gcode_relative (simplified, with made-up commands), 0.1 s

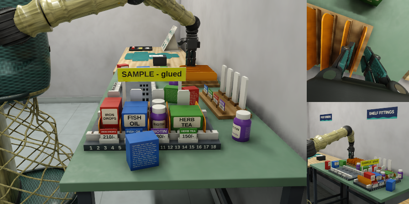R 975 -47 89, -1 1 -100, 34 94 1, 30. Base. Camera 222 -1395 384, 33 88 -33, 93 -36 -1

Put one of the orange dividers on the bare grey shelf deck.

G91 G1 X-0.4 Y-0.2 Z-8.0
